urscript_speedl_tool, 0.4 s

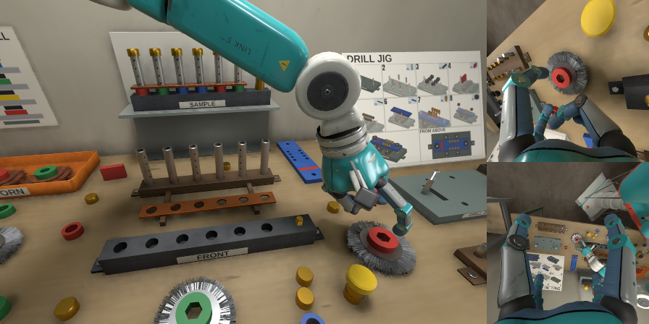R 370 -249 29, 0 100 0, -88 0 47, 126, tips 0 -73 123, 72 0 123, 0 72 123, -72 0 123. L 191 244 238, 44 89 -12, -77 30 -57, 8, tips 0 -23 85, 45 0 123, 0 -44 123, -19 0 91. Base. Head 28 31. Camera 310, 0 52 85, 100 0 0

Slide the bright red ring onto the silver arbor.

speedl(in_tool([-0.001, 0.000, 0.000, 0.00, 0.00, 0.00]), a=5) # right
rq_move(0) # right
set_thumb([0.000, 0.000, 0.000]) # right
set_index([0.000, 0.000, 0.000]) # right
set_middle([0.000, 0.000, 0.000]) # right
set_ring([0.000, 0.000, 0.000]) # right
speedl(in_tool([0.004, 0.000, 0.051, 0.00, 0.01, 0.05]), a=5) # left
rq_move(239) # left
set_thumb([0.000, 0.000, 0.000]) # left
set_index([0.000, 0.000, 0.000]) # left
set_middle([0.000, 0.000, 0.000]) # left
set_ring([0.000, 0.000, 0.000]) # left
set_base([0.001, 0.000, 0.000])
set_head([0.00, 0.00])
